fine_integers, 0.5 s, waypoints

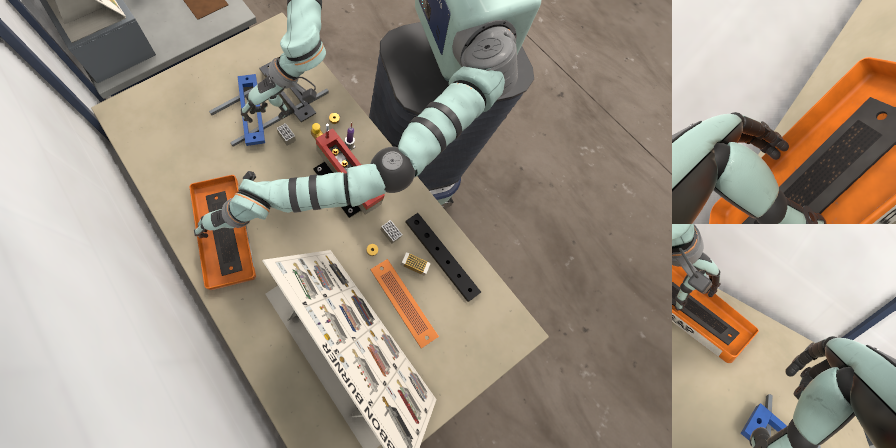R 559 158 159, 6 12 -99, 100 -6 5, 40, tips 13 3 97, 13 75 99, 5 36 62. L 729 356 39, 9 -4 -100, -100 -1 -9, 67, tips 12 3 104, 17 -76 105, 3 -77 105. Base. Camera 544 698 940, -10 -30 -95, -97 25 2
55913,15805,15945,-22471,-21198,-1869,4011,1272,324,9750,1294,7541,9864,521,3648,6203,72903,35573,3867,-22017,21884,-1337,6668,1246,298,10410,1748,-7603,10523,347,-7657,10549,0,0,0

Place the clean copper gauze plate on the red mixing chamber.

55868,15783,16020,-22470,-21194,-1880,4036,1270,275,9800,1298,7538,9869,523,3648,6214,63127,29487,12104,-22965,23862,-3628,4852,1252,-898,10407,1745,-6979,10523,349,-7178,10489,2,0,0
